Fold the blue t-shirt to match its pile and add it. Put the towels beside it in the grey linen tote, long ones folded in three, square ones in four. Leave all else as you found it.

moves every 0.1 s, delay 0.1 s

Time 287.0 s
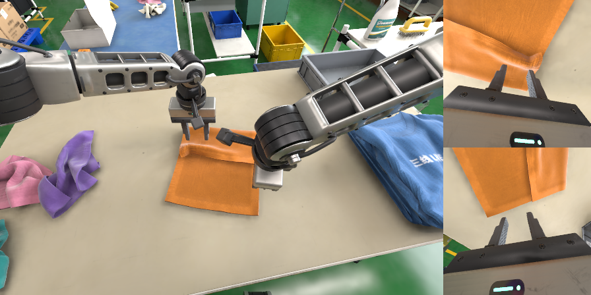C553 R521601306504596529513471595040e583516297 L481614341500600499400500499043e426539299 E500553

L499522498
L500516498
L500509497
L500505497
L500504497
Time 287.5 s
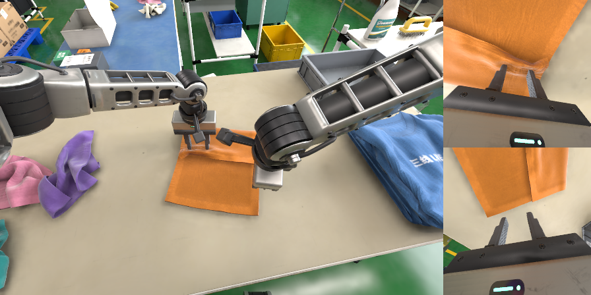C553 R521601306504596529513471595040e583516298 L481622339500600500400500499043e427543299 E500553

L499505497
L499503497
L499493498
L499481499
L498475499
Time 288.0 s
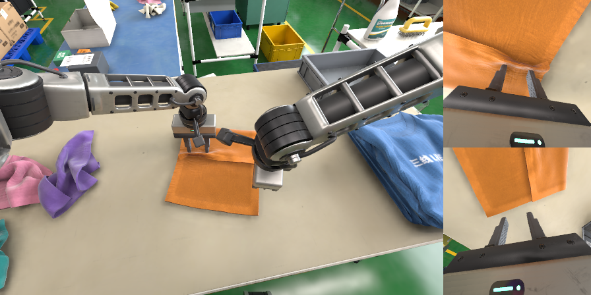C553 R521601306504596529513471595040e583516297 L480622338500600500400500499043e425541299 E500553

L498476499
L499485499
hold
hold
hold
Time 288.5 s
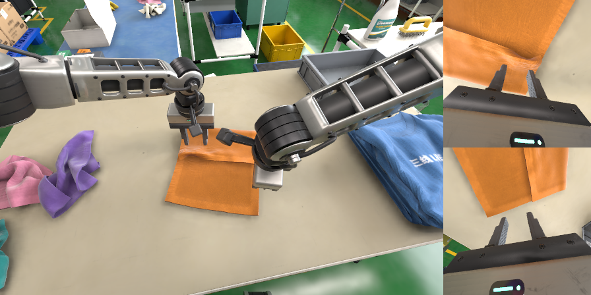C553 R521601306504596529513471595040e583516297 L480614338500600500400500499043e423538299 E500553

R499502498498500500500 L497499493500493500500
R499503497497500500497 L493498486500486500500
R499504496496500501500 L491497484500483499500
R499504495496500501500 L492497484500483499497
R499504496496500501500 L492496483500483500500
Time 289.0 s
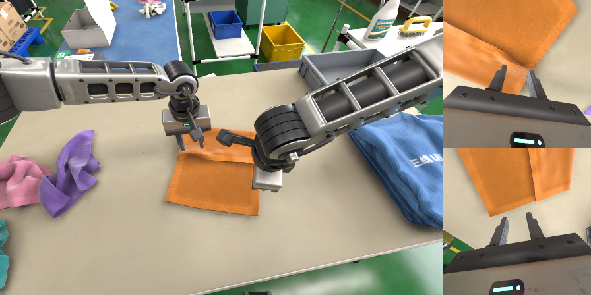C553 R521603305503597524513476596037e584517297 L477613331501600500403501477040e416537297 E500553

R498504496496500501500 L492496483500484500500
R499504496495500501500 L492497483500484500500
R499504496495500500497 L492498483500483500497
R499504496496500500500 L492497483501483500500
R498504495496500501500 L492497483500483500500
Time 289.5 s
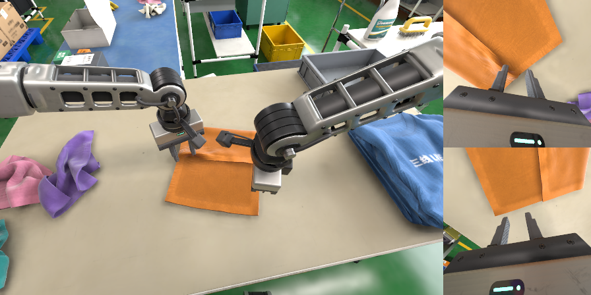C553 R520605303503599516513484598034e584519298 L473611322501600502414501448037e409536293 E500553

R498504495496500501500 L492497484500483500500
R499504496496500501500 L492497483500483499497
R499504496496500500500 L492497483500483499500
R499504496496500500497 L492497483500483500500
R499504496495500501500 L493497484500484500500
